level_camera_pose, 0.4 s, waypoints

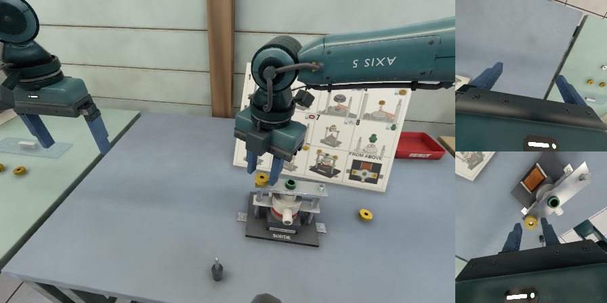R 69 308 312, 0 100 0, 78 0 -63, 39. L -288 254 335, 0 100 0, -99 0 15, 110. Base. Head 9 39. Camera 1268, 0 63 77, 100 0 0
R517577328500600500578500437039 L428563334500600500401500515110 B500500500 E500500

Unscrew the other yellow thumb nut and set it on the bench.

R517580328500600500578500437039
